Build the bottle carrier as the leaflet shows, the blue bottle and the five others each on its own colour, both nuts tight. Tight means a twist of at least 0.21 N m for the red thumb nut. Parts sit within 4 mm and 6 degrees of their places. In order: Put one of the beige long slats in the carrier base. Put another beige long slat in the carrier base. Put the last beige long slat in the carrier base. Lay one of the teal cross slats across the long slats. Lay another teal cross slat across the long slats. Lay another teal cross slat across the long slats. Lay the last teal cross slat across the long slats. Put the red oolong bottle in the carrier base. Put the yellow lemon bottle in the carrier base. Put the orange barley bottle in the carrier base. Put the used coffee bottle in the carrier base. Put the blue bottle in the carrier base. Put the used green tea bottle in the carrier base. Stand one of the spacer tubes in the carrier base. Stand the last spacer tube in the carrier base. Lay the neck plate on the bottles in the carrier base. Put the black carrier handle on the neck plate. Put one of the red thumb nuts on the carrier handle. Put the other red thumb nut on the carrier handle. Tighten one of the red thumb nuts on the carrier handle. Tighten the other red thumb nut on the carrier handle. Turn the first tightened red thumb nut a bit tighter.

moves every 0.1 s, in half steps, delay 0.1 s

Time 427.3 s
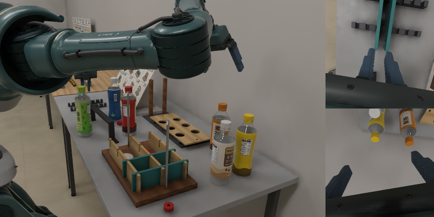C519 R548537444551582527431519570110e511510357 L403600600490597523591499541019e352522543

L479544530
L494538511
L500524502
L502508500
hold
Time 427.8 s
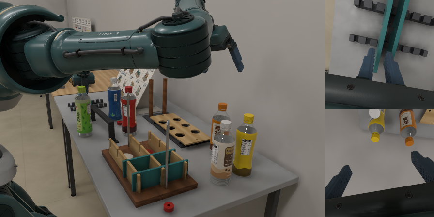C519 R548537444551582527431519570110e511510357 L400607604490597523589499545019e355527543

L500500500500498500500
hold
L502500500
hold
hold
L500498498
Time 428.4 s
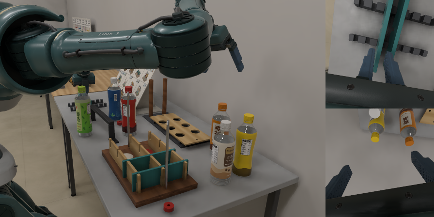C519 R548537444551582527431519570110e511510357 L400607604489597522589499546019e356527543

hold
hold
hold
L500512500
L500524500500502500500
L500532500
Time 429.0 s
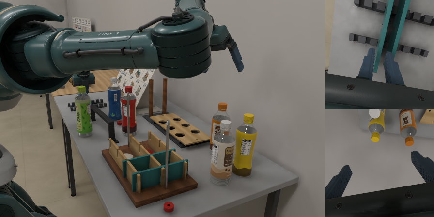C519 R548537444551582527431519570110e511510357 L400610603489597522589499545019e356528543

L500532502
L502530500
L502524500
L500516500
hold
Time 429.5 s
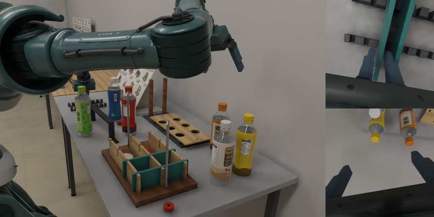C519 R548537444551582527431519570110e511510357 L400617603490597522589499545019e358532542

hold
L500498500500500500481
hold
L500500500
hold
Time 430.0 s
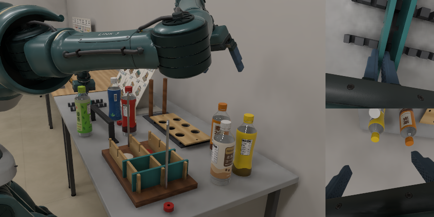C519 R548537444551582527431519570110e511510357 L400616603490597522589499545007e358532542

L500498500
L500486500
L500472500
L500458500
L500452500
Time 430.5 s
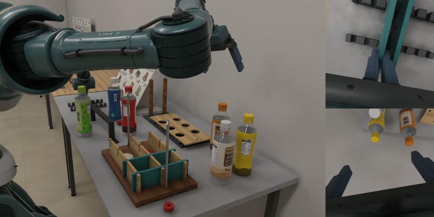C519 R548537444551582527431519570110e511510357 L401611603490597523589499545007e356529542

L500440500
L500434500
L500442500
L500460500
L500480500
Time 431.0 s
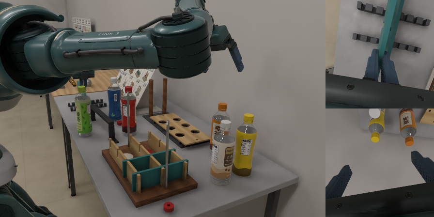C519 R548537444551582527431519570110e511510357 L400597603490597523589499545007e352522543

hold
hold
hold
L510484488500504500500
L522464474500508500500
L541444453500516500500
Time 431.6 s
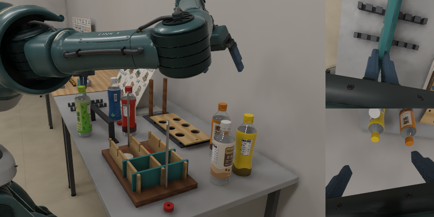C519 R548537444551582527431519570110e511510357 L403593601490597523591499542007e351520543

L556436434500524500500e492460499
L568430420500528500500
L572426411500530502500
L576426408498532502500
L578428408498532500500
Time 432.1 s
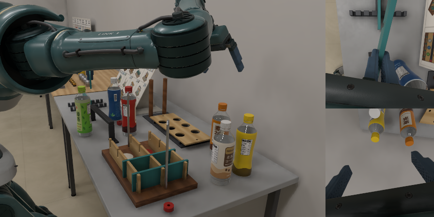C519 R548537444551582527431520570110e511510357 L419575580496597526598500518007e351510543

L578430406498532500500
L577432404500532500500
L575436400500532500500e545462492
L572440397500534500500e547460490
L569448393498536500500
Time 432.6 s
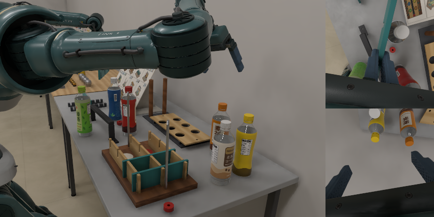C519 R548537444551582527431520570110e511510357 L438557555503596526599500489007e361501541

L569454389498536500500
L566460384500536500500
L563466380500536500500
L558478377500536500500
L554486373500538500500e568478470
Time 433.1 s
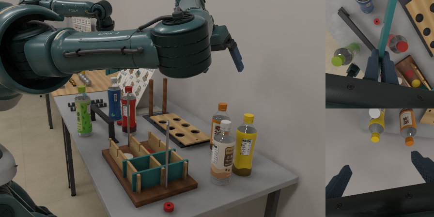C519 R548537444551582527431520570110e511510357 L454548524510597524590501457007e378496537

L549494370498538498500
L545502369498538500500
L541512367500536500500
L539522368500536500500
L535536370500536498500
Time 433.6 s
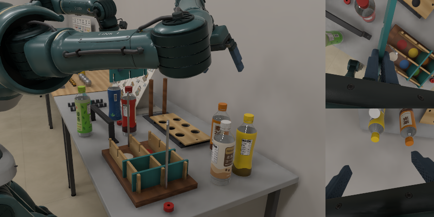C519 R548537444551582527431520570110e511510357 L466550490517597519571501430007e397493526

L532552377498534498500
L530572388498530500500
L528588402500526500500
L521608421500522498500
L515620443500516498500
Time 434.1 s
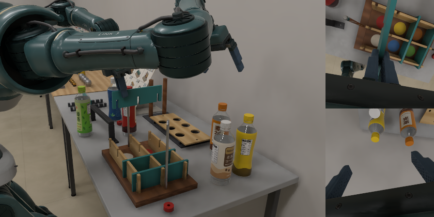C519 R548537444551582527431519570110e511510357 L473570462521597514551501414007e415503513

L509620466500510498500
L505610483500506500500e521556480
L503588493e512544488
L500560500e507530493
L500530502500500498500e502516498
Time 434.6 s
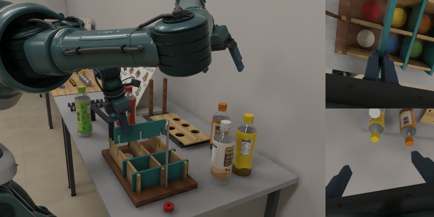C519 R548537444551582527431519570110e511509357 L474595457522597512546500411007e421516508

Le500506500
hold
L498498500
hold
L500502500
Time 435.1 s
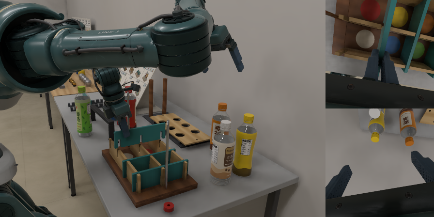C519 R548537444551582527431519570110e511509357 L474596457523597512546500411007e421517508

L500518500
L500534500
L500540500
L498536500
L498530500
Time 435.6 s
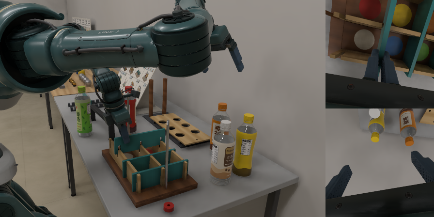C519 R548537444551582527431519570110e511509357 L474603457523597512546500411007e421522507

L500524500
L500514500
L500504500
hold
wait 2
L500512500
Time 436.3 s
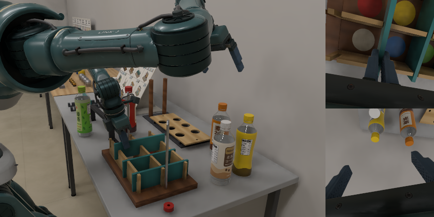C519 R548537444551582527431519570110e511509357 L474607457523597512546500411007e421524507

L500526500
L500532500
L500526500
L500516500
hold
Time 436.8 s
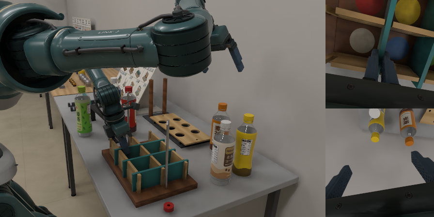C519 R548537444551582527431519570110e511509357 L474612457523597512546500411007e422528505

hold
L500502500500500500510
L500502500500500500509
hold
hold
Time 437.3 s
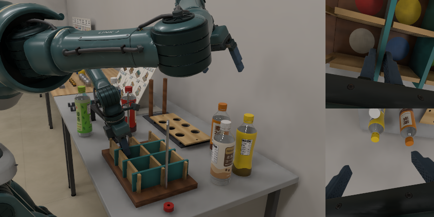C519 R548537444551582527431519570110e511509357 L474613457523597512546500411016e422528505

L500488500
L500466500
L499442506500498500500e496456515
L493422517500494500500
L481418544502486498503
L467426579502478498500
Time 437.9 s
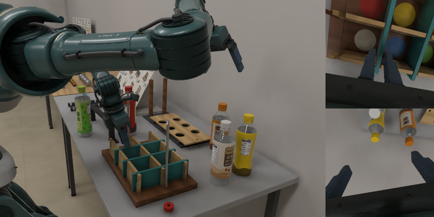C519 R548537444551582527431519570110e511511357 L473600459523597512548500413017e419517511

L455444605502470498500
L448456616503466495500
L445466623505464495500
L444472625506462497500e415470563
L444478627506462497500e412470555
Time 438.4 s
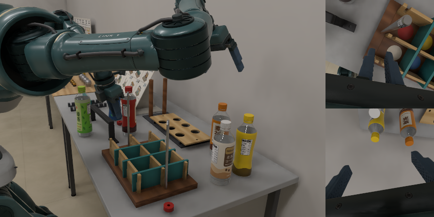C519 R548537444551582527431519570110e511510357 L461587487522595521571499429019e399508529

L444482627506462497500
L442486625506462497500
L442488625506462497500
L442492625506462499500e417494526
L442494627506462499500e422494519
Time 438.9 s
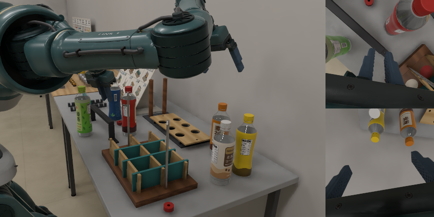C519 R548537444551582527431519570110e511510357 L446583520516593532591499458019e375504540

L442498627508462499500e427498514
L440504628508464499500e431508512
L442506625506464499500e442510508
L442510623506462501500e454512506
L442514623508462501500e466514504
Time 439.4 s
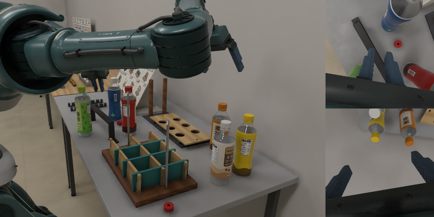C519 R548537444551582527431519570110e511510357 L431583553505591540599499490019e358506542

L440518624508462501500e472516503
L440520624508464501500e484520503
L442524623506464501500e498520502
L443532621506464501500
L445540617506464501500
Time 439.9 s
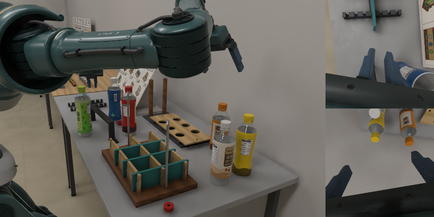C519 R548537444551582527431519570110e511510357 L416588586489589544597500524019e355511543

L448552604506468501500
L461566582506476501500
L476570553504484501500
L492560524
L503540506
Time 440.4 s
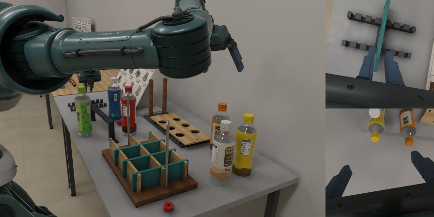C519 R548537444551582527431519570110e511510357 L406604607478587544589500546019e364524543

L504520499
hold
hold
hold
L500516498
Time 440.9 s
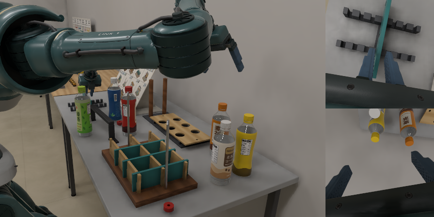C519 R548537444551582527431519570110e511510357 L406608607478587544589499545019e365525542

L502534498
L502544498
L502538500
L500524500
hold
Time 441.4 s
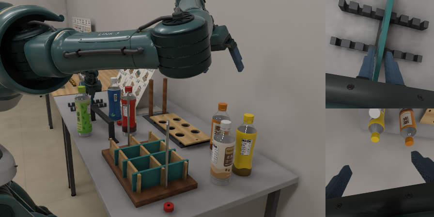C519 R548537444551582527431519570110e511510357 L406616607478587544589499545019e368531541

hold
L500500500500500500481
hold
hold
hold
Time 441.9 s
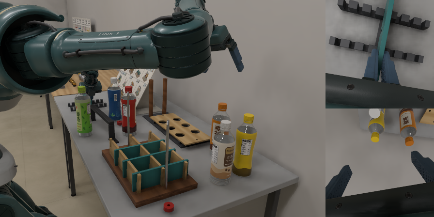C519 R548537444551582527431519570110e511510357 L406616607478587544589499545007e368531541

L500498498
L500486498
L500470500
L500458500
L500452500
